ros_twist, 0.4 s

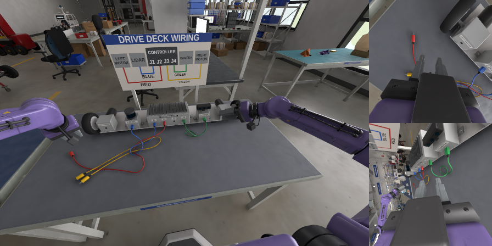R 565 -276 991, 52 69 -50, 0 -59 -81, 27. L 565 414 963, 39 24 -89, 55 -84 1, 30. Base. Camera 132 -13 1378, 72 -12 -68, -16 -99 0

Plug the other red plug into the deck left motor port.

right_twist: {linear: {x: 0.000, y: 0.000, z: 0.000}, angular: {x: 0.00, y: 0.00, z: 0.00}}
right_gripper: {position: 0.027}
left_twist: {linear: {x: -0.004, y: 0.020, z: 0.003}, angular: {x: -0.01, y: 0.00, z: 0.01}}
left_gripper: {position: 0.030}
cmd_vel: {linear: {x: 0.000, y: 0.000}, angular: {z: 0.000}}
